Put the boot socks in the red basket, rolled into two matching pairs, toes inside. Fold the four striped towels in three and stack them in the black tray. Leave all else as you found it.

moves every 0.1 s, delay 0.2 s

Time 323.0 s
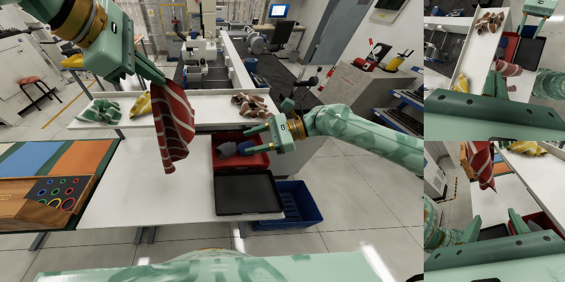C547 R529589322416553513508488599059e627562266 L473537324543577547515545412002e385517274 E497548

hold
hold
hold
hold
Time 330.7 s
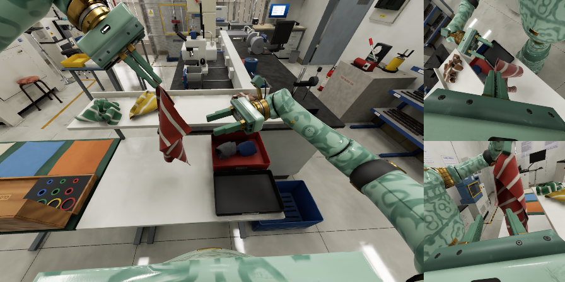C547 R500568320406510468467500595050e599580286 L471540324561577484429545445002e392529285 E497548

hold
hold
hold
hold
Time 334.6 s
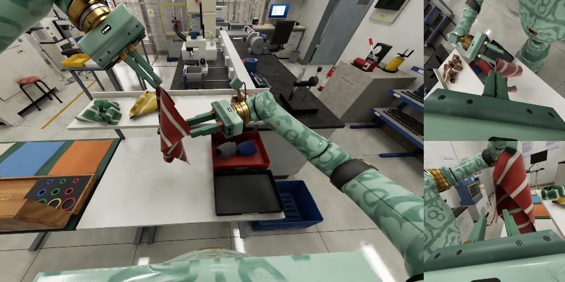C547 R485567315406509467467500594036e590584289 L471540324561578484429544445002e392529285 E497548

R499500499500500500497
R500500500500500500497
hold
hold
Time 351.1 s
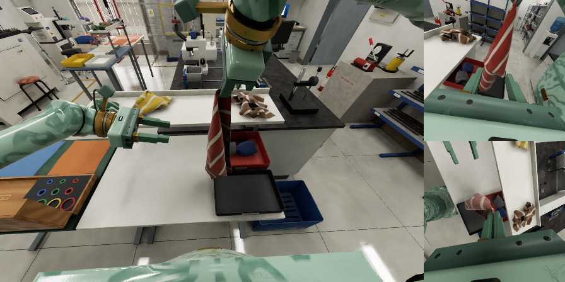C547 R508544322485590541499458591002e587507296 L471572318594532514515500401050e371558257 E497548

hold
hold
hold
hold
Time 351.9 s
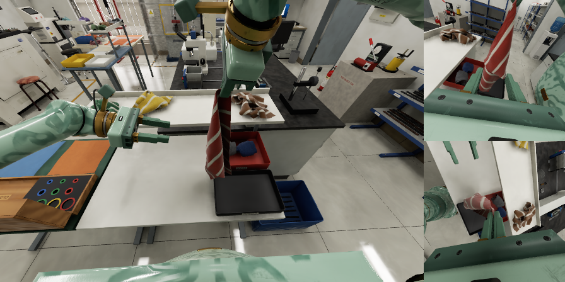C547 R508544322485590541499458591002e587507296 L471572318594532514515500401050e371558257 E497548

hold
hold
hold
hold
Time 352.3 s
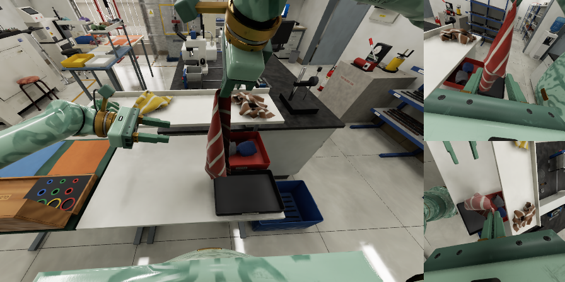C547 R508544322485590541499458591002e587507296 L471572318594532514515500401050e371558257 E497548

hold
hold
hold
hold
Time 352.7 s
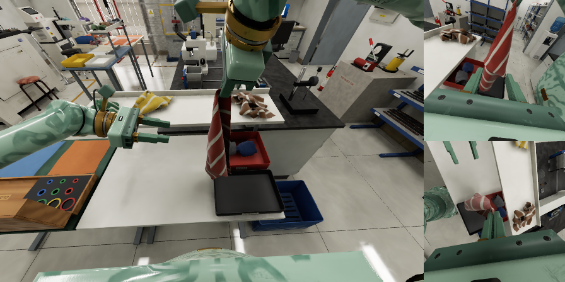C547 R508544322485590541499458591002e587507296 L471572318594532514515500401050e371558257 E497548

hold
hold
hold
hold
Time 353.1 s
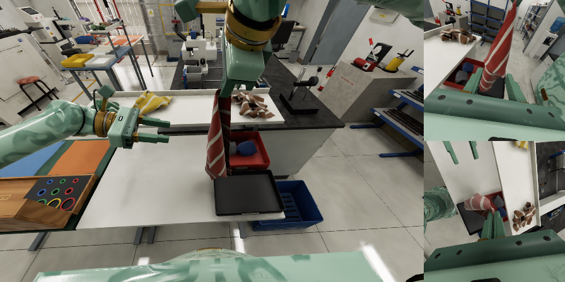C547 R508544322485590541499458591002e587507296 L471572318594532514515500401050e371558257 E497548

hold
hold
R500499500500498499500
R500499500500495499500 L501501499500501500500
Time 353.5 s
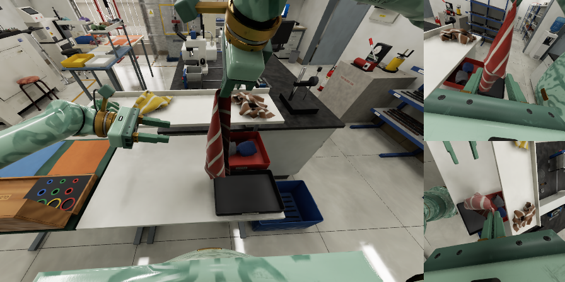C547 R508544322485590541499458591002e587507296 L471572318594532514515500401050e371558257 E497548

R500499500500490498500 L501502499
R500500501501486496500 L502503499500501499500
R500499501501484496500 L503503499
R499499500500483496500 L502504499500501499500
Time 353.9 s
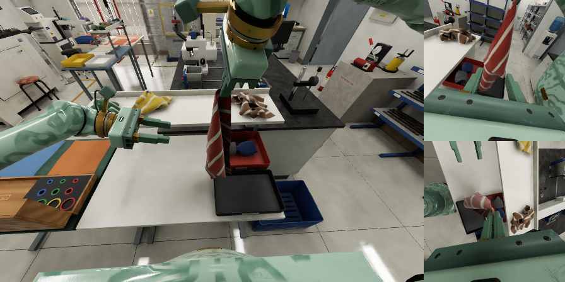C547 R508543322483590539488458590002e588509297 L471572318594532513514500401050e371559257 E497548

R499499501500482495500 L502504499500501499500
R499499501500482495500 L503504499
R499498501500483496500 L503504499500501499500
R500499500500483496500 L502504498
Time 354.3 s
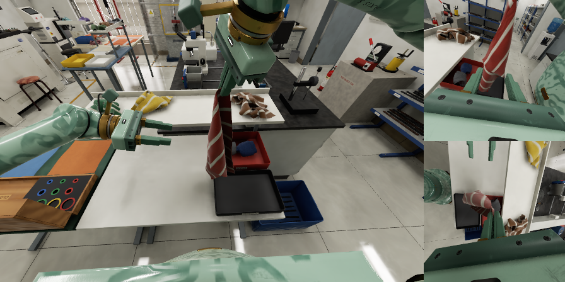C547 R508543322480592535463460584002e588513298 L472574318595530512513500401050e372560257 E497548

R500499501501483495500 L502503499500501499500
R499499501501482495500 L502503499
R499499501500482495500 L502504499500500498500
R500499501500483496500 L502504499500501498500
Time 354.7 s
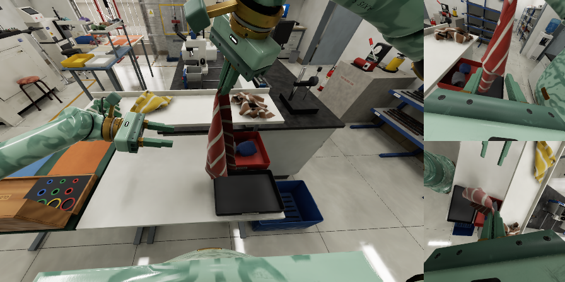C547 R508543323478593529438464569002e587517300 L473576318595529511511500401050e373562258 E497548

R500499500500483496500 L502504499
R500498500500483496500 L503504499501501499500
R500499500500483495500 L503504499
R500499501501483495500 L502503499500501499500
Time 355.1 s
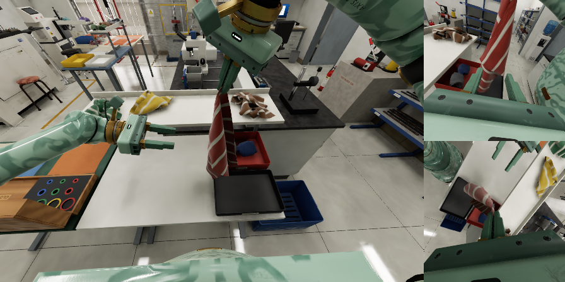C547 R508543323477594524422468554002e586519301 L474578318596527510510499401050e373564258 E497548

R500499501501482495500 L502503499500501499500
R500498501500482496500e493506504 L502504499
R500499501500483496500 L502504499500500499500
R500499501500483495500 L502504499500501499500
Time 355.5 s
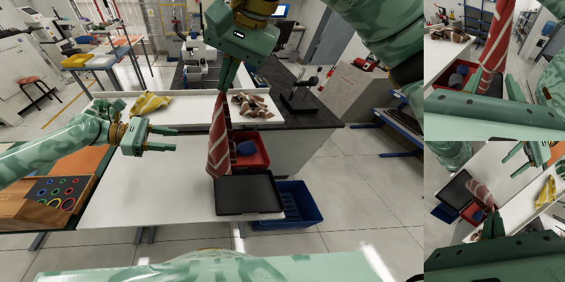C547 R508542324479596519409474531002e584520302 L475579317596525508509500400050e374566258 E497548

R500499500501483495500 L503504499500501499500
R500498500501483495500 L503504499500501499500
R501499501500483496500 L502504498500501499500
R501499501500482496500 L502504498500501499500
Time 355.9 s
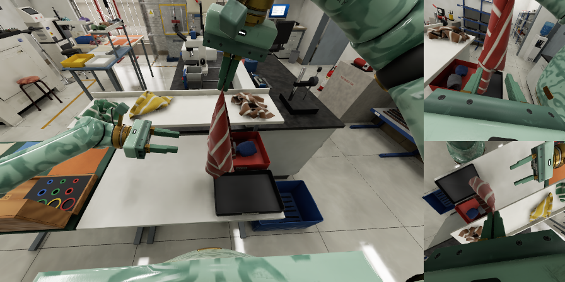C547 R508542324481597514402480508002e581522304 L476581317597524508508500400050e375567258 E497548

R501499501500482495500 L502504499500501499500
R501499501500483495500e494495500 L502503499500501498500
R500499501500483495500e496490498 L502503499
R500498501501483496500 L503504499
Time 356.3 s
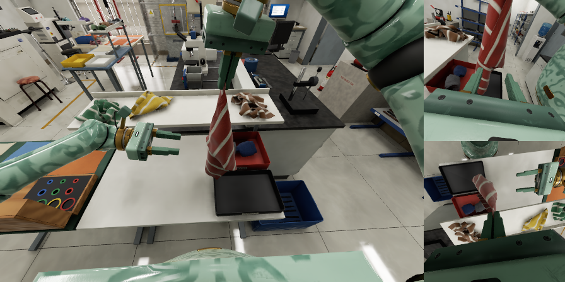C547 R508542325485598509402487482002e578522305 L477583317597522506506500400050e376569259 E497548

R501498501501483496500e497491498 L503504499501501499500
R501499501500483495500e497489497 L502504499
R501499501500483495500e496488497 L502503499500501499500e503507499
R501499501500484496500 L502503499e504509499
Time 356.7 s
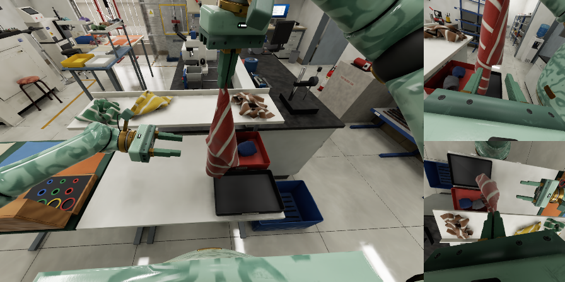C547 R508542326490599506409494458002e576518304 L478585317598520505505500400050e377571259 E497548

R501499501500488497500e497496499 L502503499500500499500
R500499501500493498500
R500499500500497499500
hold
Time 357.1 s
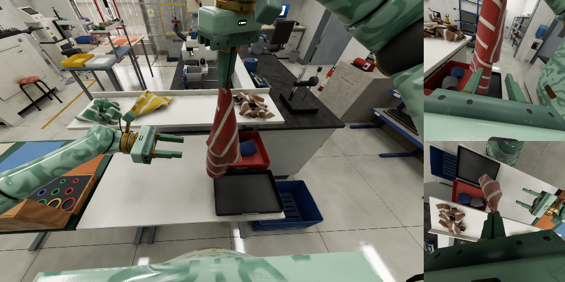C547 R508541326494600504419498441002e574515303 L479586316598519504505500400050e378574258 E497548

hold
hold
hold
R501500499
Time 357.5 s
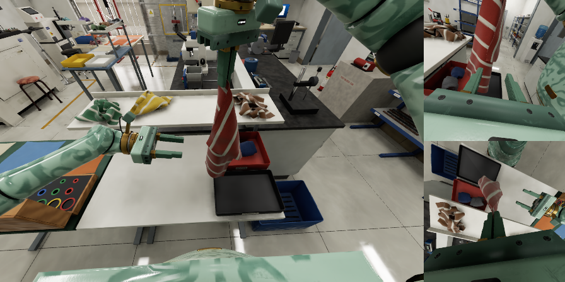C547 R508541327495600504420499439002e574515303 L479586317598519504505500400050e378574258 E497548

hold
hold
hold
hold
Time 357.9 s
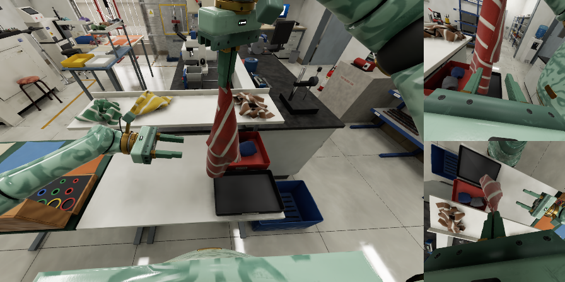C547 R509541326495600504420499440002e574515303 L479586316598519504505500400050e378574258 E497548

hold
hold
hold
hold
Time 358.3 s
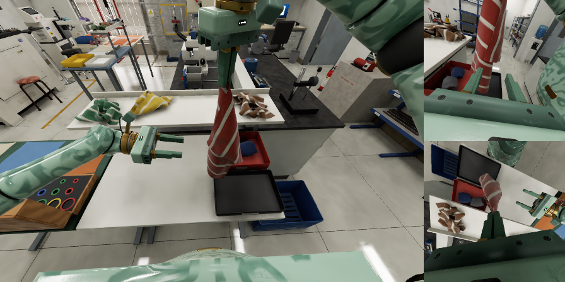C547 R509541326495600504420498440002e574515303 L479586317598519504505500400050e378574258 E497548

hold
hold
hold
hold
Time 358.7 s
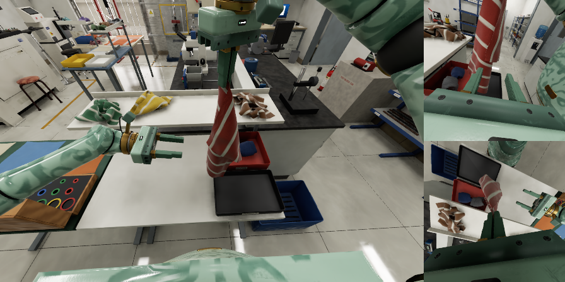C547 R509541326495600504420499440002e574515303 L479586316598519504505500400050e378574258 E497548

hold
hold
hold
hold
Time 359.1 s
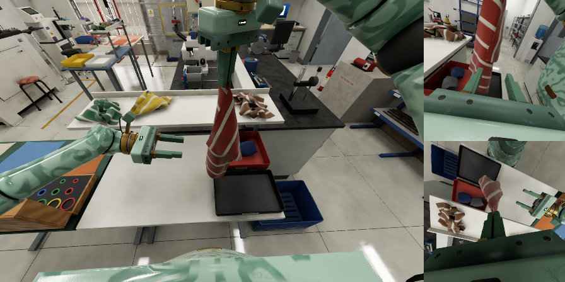C547 R509541326495600504420499440002e574515303 L479586316598519504505500400050e378574258 E497548

hold
hold
hold
hold
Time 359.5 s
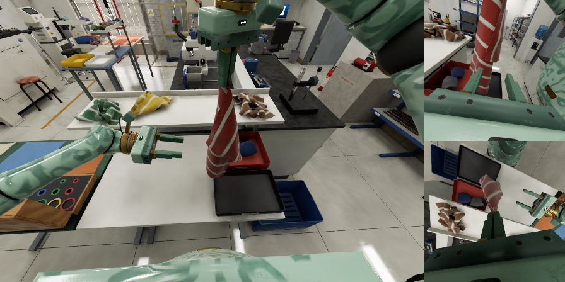C547 R509541326495600504420498440002e574515303 L479586317598519504505500400050e378574258 E497548

hold
hold
hold
hold
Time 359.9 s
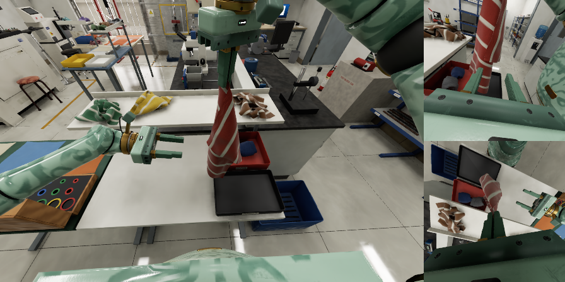C547 R509541326495600504420498440002e574515303 L479586316598519504505500400050e378574258 E497548

hold
hold
hold
hold
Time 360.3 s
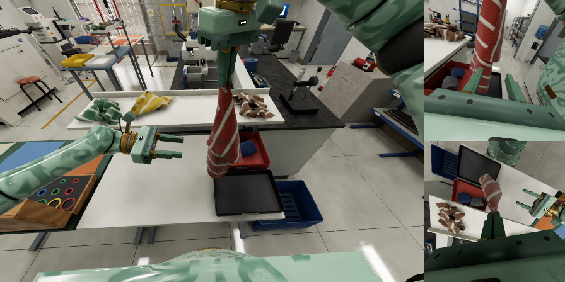C547 R509541326495600504420498440002e574515303 L479586316598519504505500400050e378574258 E497548

hold
hold
hold
hold
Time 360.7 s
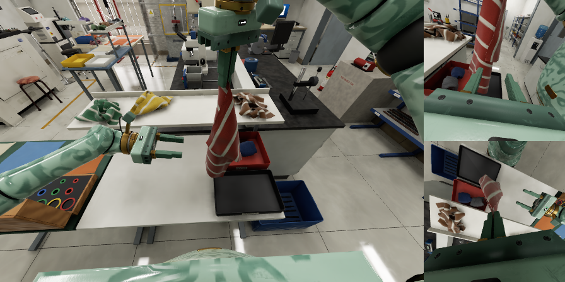C547 R509541326495600504420498440002e574515303 L479586316598519504505500400050e378574258 E497548

hold
hold
hold
hold
hold
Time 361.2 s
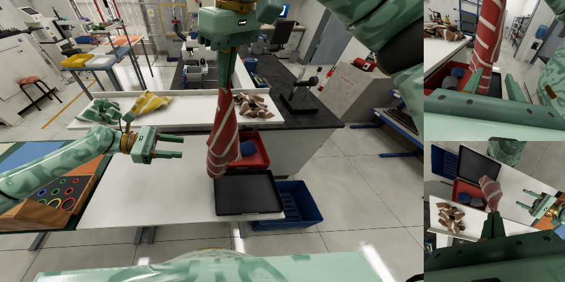C547 R509541326495600504420499440002e574515303 L479586316598519504505500400050e378574258 E497548

hold
hold
hold
hold
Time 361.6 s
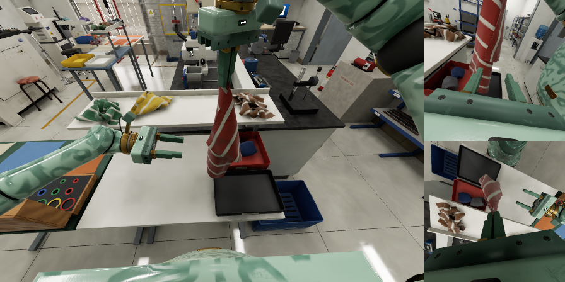C547 R509541326495600504420499440002e574515303 L479586316598519504505500400050e378574258 E497548

hold
hold
R500499500501497500500 L501500500500501500500
R500499500501495500500e501498499 L503500500500501499497
R500500499500492500500 L505500500500502499500
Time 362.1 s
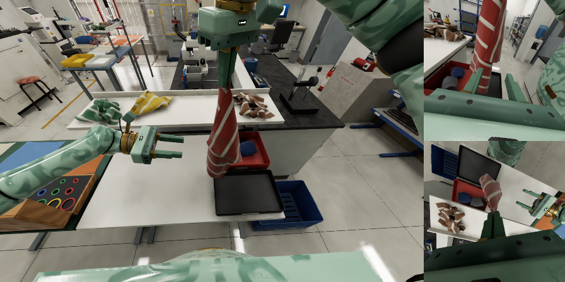C547 R509541326495600504421499439002e574515303 L479586317598519504504500400050e378574258 E497548

R501500499500489500500e501497499 L506500500500503499500
R500500499501487499500 L507501501500504498500
R500499500501486499500 L508501501500503498496
R500499500501485499500e499502501 L508501501500503498500e510511506
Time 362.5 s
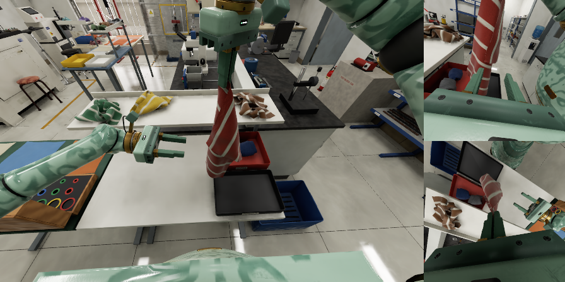C547 R509541326495600505431500428002e575514303 L481587317599517500500500400047e380576261 E497548

R500499499501486500500 L508501501500504499500e511512505
R500500499501486500500e501500500 L508500501500504498500e512512506
R501500500501486499500 L508500501500503498496e511510505
R501499500501485499500e501496498 L508501501500503498500e511509505
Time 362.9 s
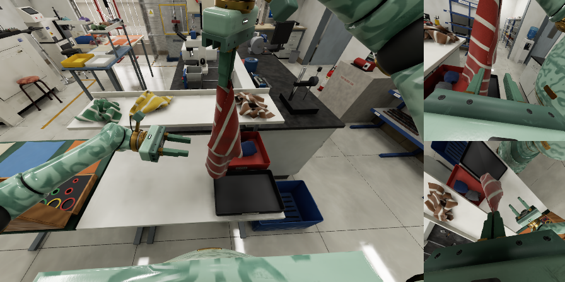C547 R509541326495600505445501416002e574515303 L484587317599515495495500400043e384580263 E497548

R500499499501485499500 L507501501500503498500e512508506
R500499499501486500500e500499499 L507500501500504498500e511507506
R500500499500486500500 L508501501500504498496
R500500500500487499500e499500500 L508501502500503499500
